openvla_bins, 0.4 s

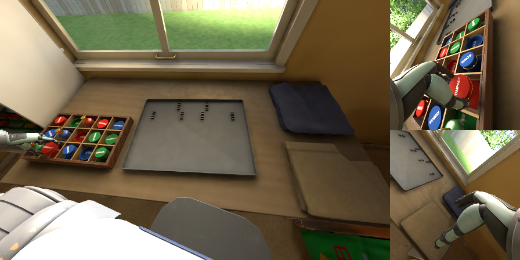R 425 92 159, 6 56 83, -7 -83 56, 81, tips 13 -10 103, 18 89 104, 3 90 105. L -634 76 574, 6 55 83, -77 55 -31, 35, tips 13 -6 104, 13 -72 105, 5 -37 53. Camera 549, -6 -55 -83

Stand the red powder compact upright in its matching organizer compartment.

128 128 128 128 128 128 255 128 128 128 128 128 128 128 128 128 129 139 144 128 128 128 66 128 128 128 128 128 128 128 128 128
